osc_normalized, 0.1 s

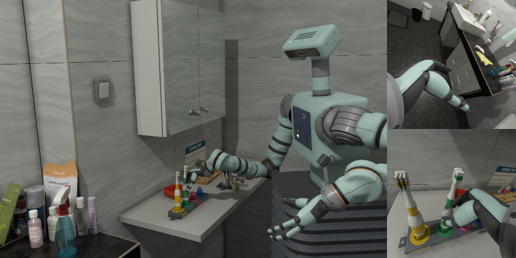R 511 -215 859, 54 19 -82, 35 -93 2, 11, tips 14 23 104, 13 55 105, 5 38 52. L 294 457 1033, 64 -68 -37, -52 -73 45, 81, tips 13 10 103, 18 -89 104, 3 -89 105. Base. Camera 510 1225 1401, -3 -98 -19, -100 3 -3

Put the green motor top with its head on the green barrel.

[0.000, 0.000, 0.000, 0.000, 0.000, 0.000, 0.69, 0.000, 0.000, 0.000, 0.000, 0.000, 0.000, 0.000, 0.000, 0.000, 0.000, 0.000, 0.000, 0.000, 0.000, 0.000, -1.00, 0.000, 0.000, 0.000, 0.000, 0.000, 0.000, 0.000, 0.000, 0.000, 0.000, 0.000, 0.000]
